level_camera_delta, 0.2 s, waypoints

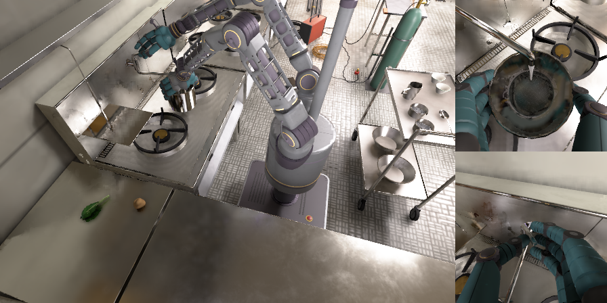R -539 828 1459, -88 47 -9, -10 0 100, 10, tips 0 -18 230, 37 11 232, 0 21 235, -37 9 232. L -326 1009 1342, -27 79 55, 89 0 45, 174, tips 0 103 233, 37 -97 235, 0 -99 235, -37 -99 235. Camera 1995, -2 78 63, 100 2 0

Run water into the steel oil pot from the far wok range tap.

R499500501500501500490t500505499i500500500m500485493r500500500 L500497500500500500485t500472504i500516502m500518503r500520503
